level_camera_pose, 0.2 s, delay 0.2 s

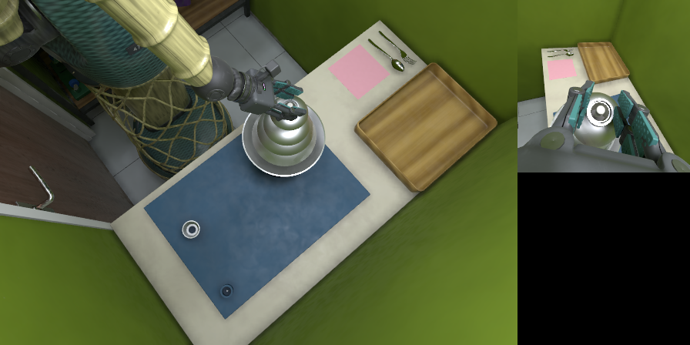R 80 725 348, 76 65 8, 11 0 -99, 43. Camera 1116, 0 97 23, 100 0 0
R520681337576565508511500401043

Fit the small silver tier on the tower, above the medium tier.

R520684337576565508511500401031
